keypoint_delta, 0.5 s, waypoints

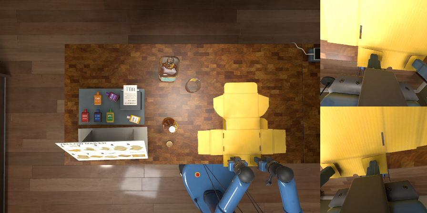R 592 1152 -302, -10 99 5, 100 10 1, 0. L 444 1150 -304, 9 99 5, 100 -9 1, 0. Base. Camera 1175, 1 100 2, 100 -1 0

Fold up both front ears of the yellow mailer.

R524474500486498500494501500 L476475500515497500506500500 B500500500
